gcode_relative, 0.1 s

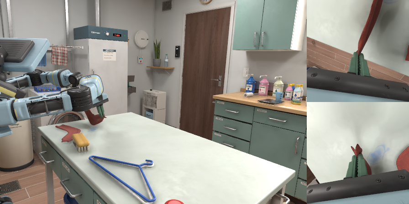R 619 -108 955, 26 1 -96, -96 -4 -26, 3. L 611 119 956, 27 3 -96, -96 -4 -27, 3. Base. Camera 18 -1275 1300, 64 74 -20, 76 -65 3

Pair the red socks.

T1 G91 G1 X-3.3 Y0.2 Z5.1 A-0.2 B-1.5 C-1.2 S3.1
T2 G91 G1 X2.1 Y0.6 Z5.1 A-0.3 B-1.7 C-1.7 S1.9
